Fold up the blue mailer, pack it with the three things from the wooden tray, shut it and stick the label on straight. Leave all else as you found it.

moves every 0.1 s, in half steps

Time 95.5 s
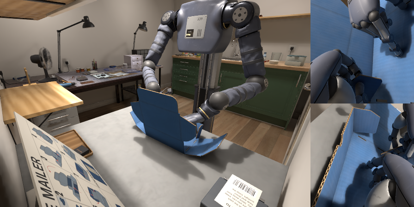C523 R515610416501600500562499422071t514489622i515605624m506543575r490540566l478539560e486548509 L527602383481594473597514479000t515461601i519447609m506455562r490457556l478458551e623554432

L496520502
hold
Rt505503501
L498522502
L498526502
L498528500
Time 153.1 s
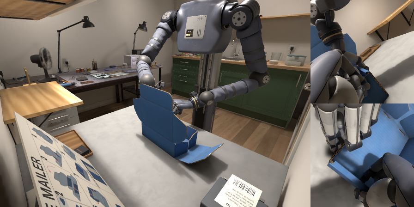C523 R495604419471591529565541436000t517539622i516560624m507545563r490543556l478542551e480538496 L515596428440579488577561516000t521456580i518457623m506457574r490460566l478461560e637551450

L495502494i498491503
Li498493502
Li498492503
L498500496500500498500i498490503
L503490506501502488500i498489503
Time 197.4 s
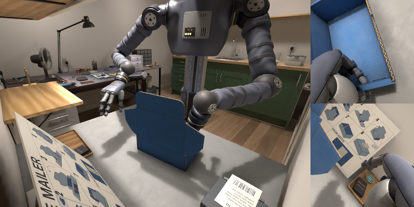C523 R453574396488595472464469412096t515488623i524604625m506606625r490540566l478539560e439528507 L535603369539592495587461468001t515466623i517446621m506455562r490456555l478458551e607545393

hold
hold
hold
R474504497504490504500 L495502509495492494500
R445510494507480509500 L490502517495484494500
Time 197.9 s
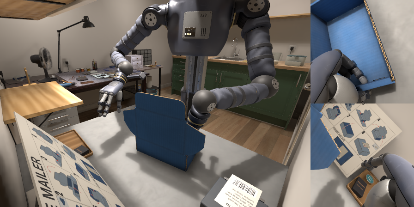C523 R450575396487595473469470410096t515488623i524604625m506606625r490540566l478539560e437526507 L534603370540592496587461471001t516467623i517446621m506455563r490456556l478458551e606547395

R433510491507476511500 L486504524495480494500
R433510491507476509500 L487502526496480496500
R435510491509476509500 L489502527498482496500
R435510491509476511500 L489502525498482496500
R435508491507476511500 L489502525495480494500
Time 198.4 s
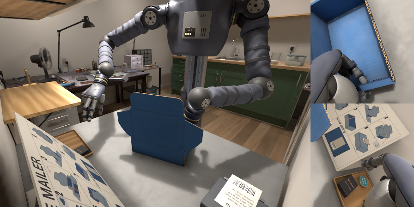C523 R432578393483596477493476403096t515488623i524604625m506606625r490540566l478539560e425510502 L531603376540592502591461486001t515467623i517446621m506455563r490456556l478458551e605549400

R435510493507476509500 L490502523495482494500t508478492i503519490
R435510493509476509500 L493502515498488496500t503492498i501507497
R437510492509476509500 L497504506t500501500i500499500
R441508492507478509500 Lt500502500i499498500
R447508493507480509500 Lt500503500i499497500
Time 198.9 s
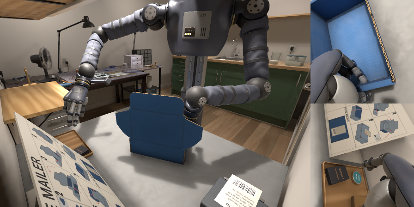C523 R415581391479596480516483403096t515488623i524604625m506606625r490540566l478539560e418498493 L530603379541591504591459493005t515469623i517444622m506455563r490456556l478458551e605551402

R453508495505482508500 Lt501503500i500496501
R459506496505486506500 Lt500511501i499486503m500501505r500502504l501502502
R463504496505488506500 Lt500512500i498483503m500501504r500503506l500501503
R467504495505488506500 Lt500507500i498489502m500502508r500502507l500502506
R461506494505484508500 L502486502500502504500t500501500m500500506r500501506
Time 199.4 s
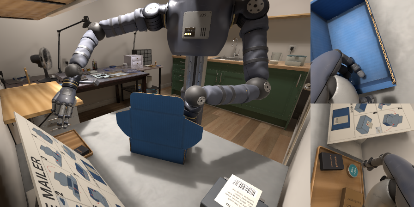C523 R404582390476595481529489405096t515488623i524604625m506606625r490540566l478539560e416494487 L530602379541591504591459493023t515481624i515427625m506457570r490459562l478460556e604551402

R451510493507480509500e507534489 L502464504501506510500m500500506r499501506l500500503
R445510494507478509500 L503448506499508514500l501500502
R441512494507478509500 L503442506500508516500
R445514490507478509500 L507442505500508518500t500507500i500492500
R454520485507482507500 L514444501500506522500l500500501
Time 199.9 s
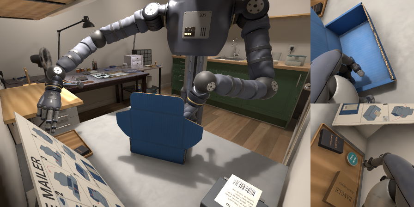C523 R389586388472594482548498412096t515488623i524604625m506606625r490540566l478539560e418504481 L530588380527596500595473487028t515483624i515423625m506457574r490460566l479461559e611550401

R466526479505488506500 L528446495503504526500
R477534476 L543446489503504530500
R487538473500498502500 L551448489501502532500
R491540473 L553450488501502532500e577490526
R494532479 L553450486503502532500
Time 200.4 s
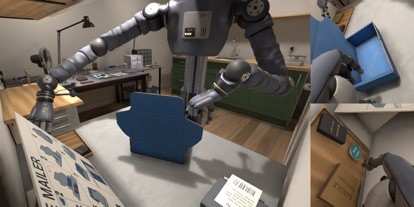C523 R384596381472594482552500414096t515488623i524604625m506606625r490540566l478539560e423514467 L541574378499600501599501484033t515487624i515419625m506457574r490460566l478461559e629548406

L553450484503500532500
R500502498 L541462488501500526500
L520482496
L504496500
R498502500 L498500500502500500500
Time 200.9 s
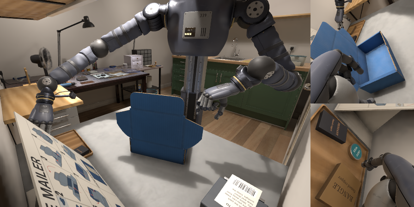C523 R384596380471594482552500414096t515488623i524604625m506606625r490540566l478539560e424515465 L547567376484599501597516483034t515487624i515419625m506457574r490460566l478461559e641544410

hold
hold
L502502500
hold
R500498502
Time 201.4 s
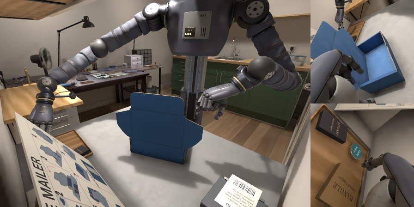C523 R384596380471594482552500414096t515488623i524604625m506606625r490540566l478539560e424515465 L547568376484599502597516484034t515487624i515419625m506457574r490460566l478461559e641545410

L500500500
hold
hold
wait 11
R502514500
R502528500
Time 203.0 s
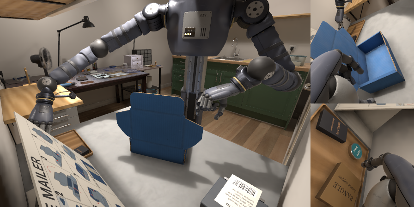C523 R384597380471594482552500414096t515488623i524604625m506606625r490540566l478539560e424516465 L547568376484599502597516484034t515487624i515419625m506457574r490460566l478461559e641544410

R502536500
R500534500
R500536500
R500532500
R500520500
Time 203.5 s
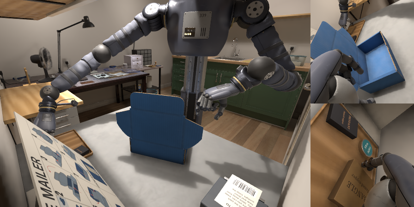C523 R384607380471594482552500414096t515488623i524604625m506606625r490540566l478539560e429522458 L547568376484599502597516484034t515487624i515419625m506457574r490460566l478461559e641544410

hold
hold
Rt500509502i500496501m500496500
Rt500517502i500488501m500488500
Rt500515501i500490500m500488500
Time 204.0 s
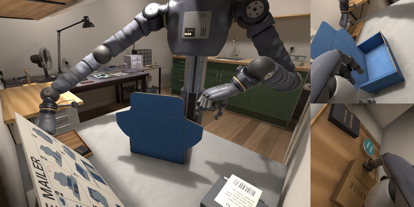C523 R384608380471594482552500414089t515496625i523598627m506601625r490540566l478539560e430522457 L547568376484599502597516484034t515487624i515419625m506457574r490460566l478461559e641544410

Rt500504500i500497499m500488500
Rt500503500i500502500m500501500
Rt500513502i500498502m500498501r500501498l501501498
Rt500523501i500493502m500494500r500500497
Rt501522501i499490502m500489500r500500497l501500497
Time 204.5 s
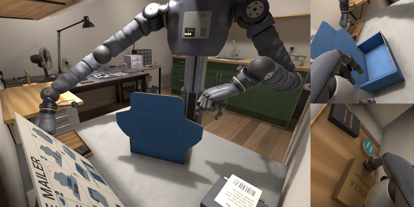C523 R384608380471594482552500414081t515502625i524598626m506597626r490541564l479539558e430522457 L547568376484599502597516484034t515487624i515419625m506457574r490460566l478461559e641544410

Ri499488501m500487499r500500497l501500497
Rt501521499r500500497
Rr500500497l500500498
Rr500500497l500500498
hold
Rr500501497l500501498
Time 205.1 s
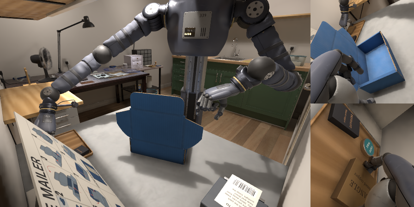C523 R384608380471594482552500414079t515502625i523596626m506596625r490540558l479540553e430522457 L547568376484599502597516484034t515487624i515419625m506457574r490460566l478461559e641544410

hold
hold
R500496500r500501499l500501499
R500480500
R502460504
R510442515m500489500r499501499l500501499e462454564
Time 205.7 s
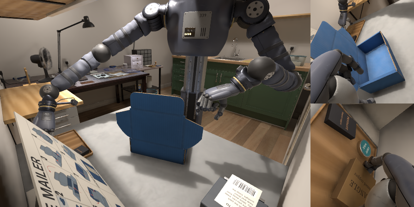C523 R384604381471594482551500414079t515502625i523596626m506596625r490542557l478541552e427520461 L547568376484599502597516484034t515487624i515419625m506457574r490460566l478461559e641544410

R519430526
R526424536500500500500
R526430534
R516456520
R507484505
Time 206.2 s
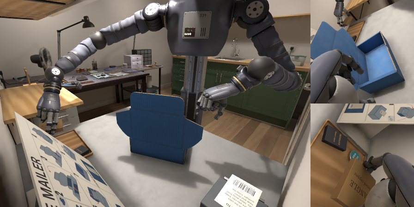C523 R389586388470594482551500414079t515502625i523596626m506596625r490542556l478542551e419505479 L547568376484599502597516484034t515487624i515419625m506457574r490460566l478461559e641545410

hold
hold
hold
hold
R500498500
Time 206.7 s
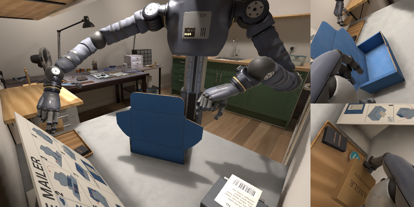C523 R389586388471594483551500414079t515502625i523596626m506596625r490542556l478542551e418505479 L547568376484599502597516484034t515487624i515419625m506457574r490460566l478461559e641545410

R498500500
hold
R500500500
hold
hold
R545494509500490500500
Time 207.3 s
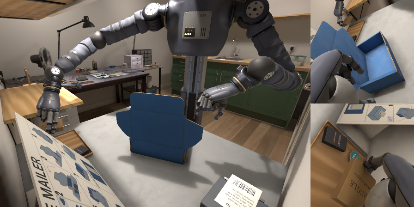C523 R389586388471594482551500414079t515502625i523596626m506596625r490542556l478542551e419505479 L547568376484599502597516484034t515487624i515419625m506457574r490460566l478461559e641545410

R592492519500480500500
R613490524500476500500
R611490527500476500500
R611490525500476500500
R611490523500476498500e496472517
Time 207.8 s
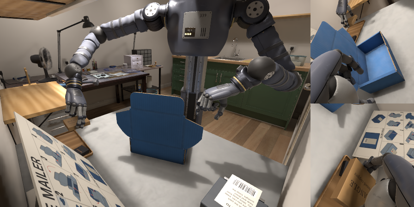C523 R417584394474594477568500427079t515502625i523596626m506596625r490542556l478542551e417498488 L547568376484599502597516484034t515487624i515419625m506457574r490460566l478461559e641545410

R611492523500476498500
R609490521500476500500
R611492521502476500500
R608492515500478498500t500522500i500491502r500501500
R609496505500480498500
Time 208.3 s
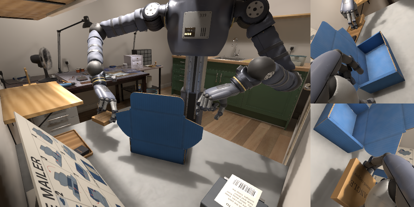C523 R446582399480594472582500443079t515502625i523596626m506596625r490542556l478542551e417495490 L547568376484599502597516484034t515487624i515419625m506457574r490460566l478461559e641544410

R608498493500482500500
R609500481500484500500
R606502473502486498500
R605504465500486498500
R607504461500488500500
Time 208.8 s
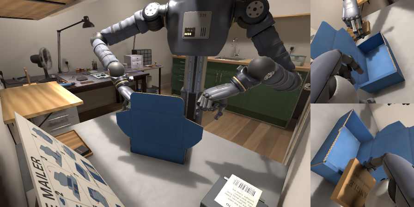C523 R475582394485594469590500456079t515502625i524596627m506596625r490543556l478542551e420509480 L547568376484599502597516484034t515487624i515419625m506457574r490460566l478461559e641544410

R607504461500488500500
R604504459500488500500
R604506459500488500500
R601508461500490500500
R579522472498492500500
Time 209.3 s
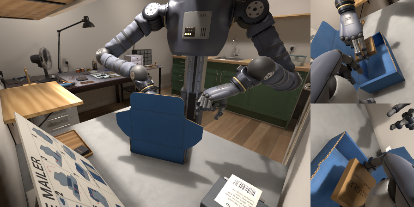C523 R504584383488594468594500465079t515502625i524596627m506596625r490543556l478542551e432527462 L547568376484599502597516484034t515487624i515419625m506457574r490460566l478461559e641544410

R554542482498494500500
R525564491500496498500t502522500i499491501
R506574497
R498572502
R500562502
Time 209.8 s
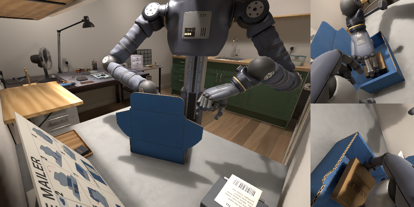C523 R511600381490594468595500468079t516502625i523596626m506596625r490543556l478542551e440535458 L547568376484599502597516484034t515487624i515419625m506457574r490460566l478461559e641544410

R500548500
R500534500t501516500i500493501m500492500
R500518502t500505500i500498500m500497500
R500506502t500499500i500501500m500501500
Rt500498500i500502500m500502500
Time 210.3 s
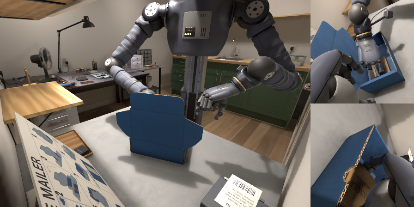C523 R511608381490594468595499468082t516500625i524597626m506597625r490543556l478542551e442537458 L547568376484599502597516484034t515487624i515419625m506457574r490460566l478461559e641544410

R500500500500500502500t500498500m500503500
Rt500497501i500503500m500504500
Ri500503500m500503500
hold
hold
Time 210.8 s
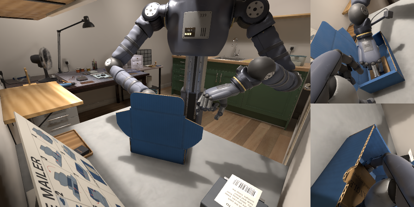C523 R511608381489594468595500468091t516496625i524601626m506601625r490543556l478542551e443537458 L547568376484599502597516484034t515487624i515419625m506457574r490460566l478461559e641544410

hold
Rt500501500
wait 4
Rt500501500
R498502500
hold
Ri500501499
hold
hold
hold
R500456500i500503499
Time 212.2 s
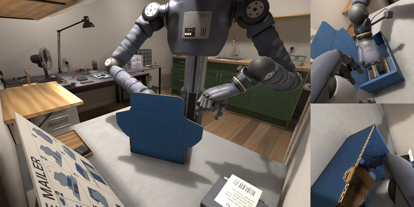C523 R511608381489594468595500468090t516496625i523600626m506601625r490543556l478542551e442537458 L547568376484599502597516484034t515487624i515419625m506457574r490460566l478461559e641544410

R500412500
R496394500500502500500t500498500i500503499r500499501l500499501e467466495
R488404505500504498500t499501499i501500499m500496500r500497510l501497509
R463428514502512498500t499509499i501492499m500488500
R438456527504520496500m500488500
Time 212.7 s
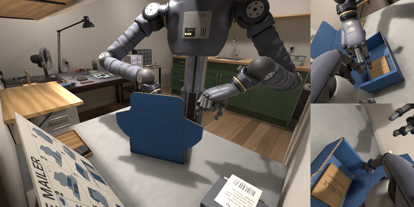C523 R507585382488594468593499464082t515500625i524597627m506596625r490540564l478539558e434529460 L547568376484599502597516484034t515487624i515419625m506457574r490460566l478461559e641544410

R417480537504526496500t500502500i500495499m500495500
R406490542504530496500t500501500i500504499m500499500
R402494542503532494500t500509500i500499500m500496499r500500499l500500499
R402494542503532494500t500502500m500498500r500500501l501500500
R404494542506532495500t500500499i500495500m500499500r500500501
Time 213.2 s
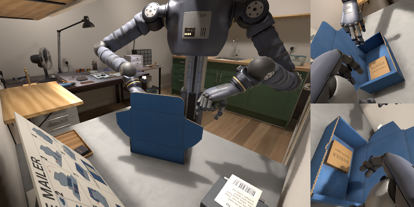C523 R483581393486596475580496440066t515509625i524592625m506587625r490540565l479539559e423516480 L547568376484599502597516484034t515487624i515419625m506457574r490460566l478461559e641544410

R403494538506532495500t501500500i500499500m500499500
R403496530504532496500t500499500i500497500m501500500
R404498520504532496500m500500501
R406502506504530496500m500501500
R406504488504530496500
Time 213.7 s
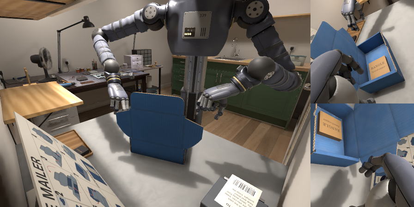C523 R456580400484597483559496419067t515506624i524588625m506588626r490540566l479539560e418500492 L547568376484599502597516484034t515487624i515419625m506457574r490460566l478461559e641544410

R408508469504528496500
R411510455504528496500
R412512445504528496500
R411512439504528496500
R411512439504528496500
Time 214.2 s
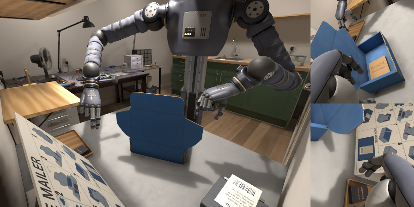C523 R432583388486599491535497406067t515506624i524588625m506588625r490540566l479539560e419504486 L547568376484599502597516484034t515487624i515419625m506457574r490460566l478461559e641544410

R411512439504528498500
R411514439504528498500
R413514439504528496500
R413514439502528496500
R419516440502526498500
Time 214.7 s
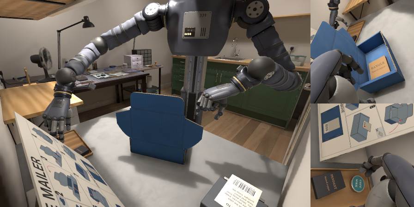C523 R409587371489599498510499400067t515506624i524588625m506588625r490540566l479539560e422513470 L547568376484599502597516484034t515487624i515419625m506457574r490460566l478461559e641544410

R444528447502518500500
R471540455502510502500
R492550459500506502500
R504552463
R506536479
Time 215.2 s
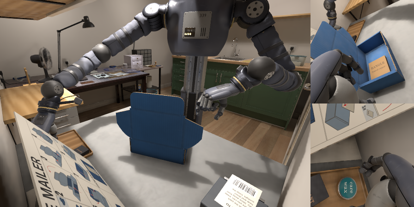C523 R401598359491600500499500400067t515506624i524588625m506588625r490540566l479539560e431521452 L547568376484599502597516484034t515487624i515419625m506457574r490460566l478461559e641544410

hold
hold
hold
R500500500
hold
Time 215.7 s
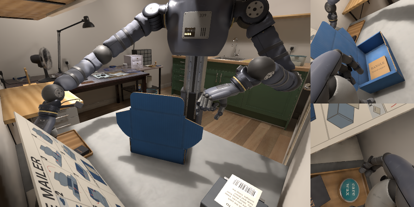C523 R401600358490599500500500400067t515506624i524588625m506588625r490540566l479539560e432522451 L547568376484599502597516484034t515487624i515419625m506457574r490460566l478461559e641544410

R500508498
R500524500
R500538500
R502542498
R500530498
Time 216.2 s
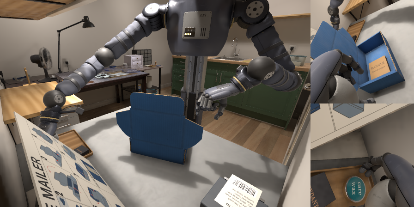C523 R401607358490599500500500400067t515506624i524588625m506588625r490540566l479539560e436525446 L547568376484599502597516484034t515487624i515419625m506457574r490460566l478461559e641544410

R500514500
hold
hold
Rt500508500i500492500m500492500
Rt500511500i500488500m500488500
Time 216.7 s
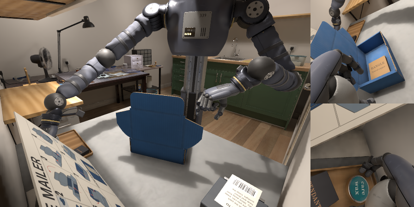C523 R401608358490599500500500400064t515508625i524587625m506586625r490540566l479539560e437526445 L547568376484599502597516484034t515487624i515419625m506457574r490460566l478461559e641544410

Rt500511500i500488500m500488500
Rt500501500i500497500m499500500
Rt500505499i500498499m500498499r500500499l500500499
Rt501515497i499494499m500494498r500500497l500500497
Rt502523495i499488498m500488497
Rr500500497l501500497
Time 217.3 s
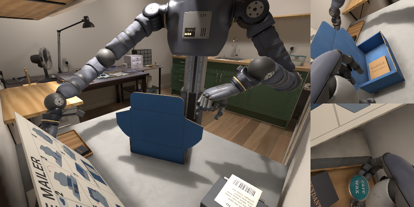C523 R401608358490599500500500400045t515519624i524579625m506577625r490540564l479539557e437526445 L547568376484599502597516484034t515487624i515419625m506457574r490460566l478461559e641544410

Rt501521496i499486499m500487498r500500497l501501497
hold
Ri499487498m500488497r500500497l500500498
Rl500500498
Rr500501497l500500498
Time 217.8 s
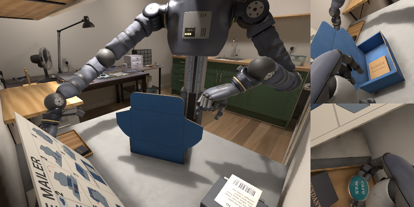C523 R401608358490599500500500400044t515518624i524577625m506576625r490540560l479540554e437526445 L547568376484599502597516484034t515487624i515419625m506457574r490460566l478461559e641544410

hold
R500492500t502523495i498489498m500490497r500501498l500501498
R500476502
R499456508e467474534
R500442524r500501499l500501499
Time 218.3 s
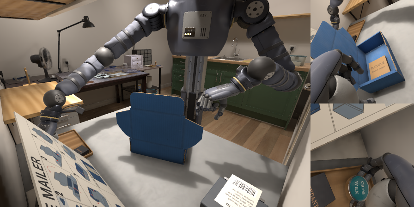C523 R401603359489599500500500400044t515518624i524577625m506576625r490541557l478541551e433523449 L547568376484599502597516484034t515487624i515419625m506457574r490460566l478461559e641544410

R502434536
R505432544
R504448536r499502499
R502474518
hold
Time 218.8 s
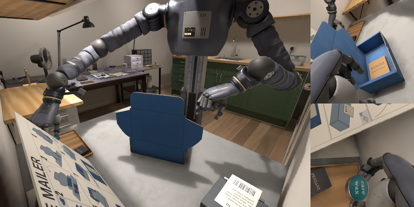C523 R402590368489599500500500400044t515518624i524577625m506576625r490543556l478542550e424515464 L547568376484599502597516484034t515487624i515419625m506457574r490460566l478461559e641544410

hold
hold
hold
R535492529500498500500
R570486557500496500500
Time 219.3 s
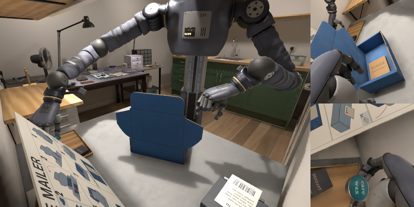C523 R404589369490599500500500400044t515518624i524577625m506576625r489543556l478542550e423514467 L547568376484599502597516484034t515487624i515419625m506457574r490460566l478461559e641544410

R584484572500496500500
R586484571
R586484571500496498500
R584486570
R583486568502496500500
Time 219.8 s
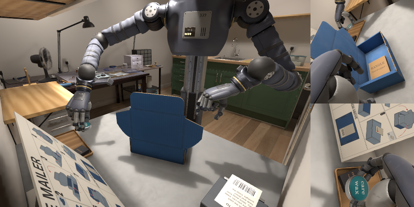C523 R427585388490599499503499400044t515518624i524577625m506576625r489543556l478542550e419506486 L547568376484599502597516484034t515487624i515419625m506457574r490460566l478461559e641544410

R585486568
R587488559
R589490545500498498500
R591494525500496498500
R593498506
